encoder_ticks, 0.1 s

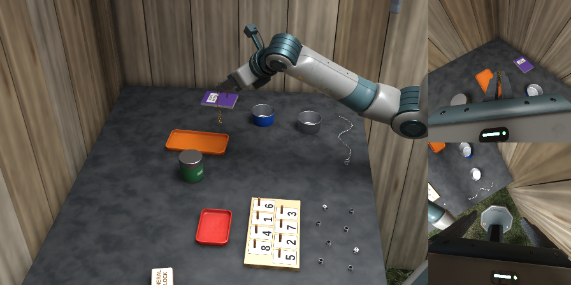R joints 142 -8 -141 120 -37 30 -111, 442 16 1203, 0 0 -100, 0 -100 0, 128. L joints 24 -3 33 102 12 -78 153, 716 417 1011, 76 0 -65, 7 -99 8, 8. Torso joints 910. Camera -200 1290 1766, 59 -54 -60, -69 -72 -4
3663,1953,442,3409,1631,2390,784,128,2316,2011,2418,3207,2179,1162,3789,8,910

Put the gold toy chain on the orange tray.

3663,1953,441,3410,1631,2389,784,128,2337,2015,2445,3104,2136,1285,3782,7,910
